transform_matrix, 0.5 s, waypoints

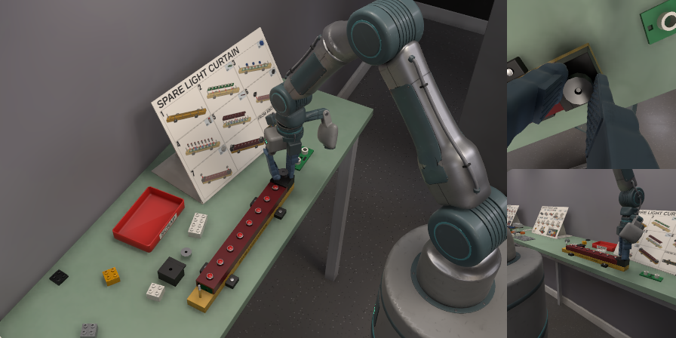R 492 -209 66, -1 0 -100, -73 -69 0, 24. Base. Camera 75 899 1276, 30 -64 -71, -91 -42 0
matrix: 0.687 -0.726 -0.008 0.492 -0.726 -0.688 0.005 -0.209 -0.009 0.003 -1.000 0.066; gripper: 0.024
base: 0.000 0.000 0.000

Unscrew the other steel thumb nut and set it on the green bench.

matrix: 0.697 -0.717 -0.008 0.492 -0.717 -0.697 0.001 -0.210 -0.006 0.005 -1.000 0.066; gripper: 0.036
